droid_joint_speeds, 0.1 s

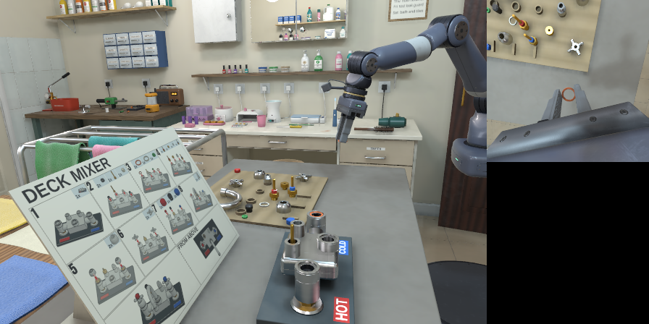R joints -42 55 44 -5 67 20, 562 431 160, 23 10 -97, 39 -92 0, 26. Torso joints 529. Base. Camera 473 1559 416, 33 -90 -28, -94 -33 -4

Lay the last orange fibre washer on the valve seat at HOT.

[0.00, 0.00, 0.00, 0.00, 0.00, 0.00, 0.80, 0.000, -0.027, 0.010, 0.00]
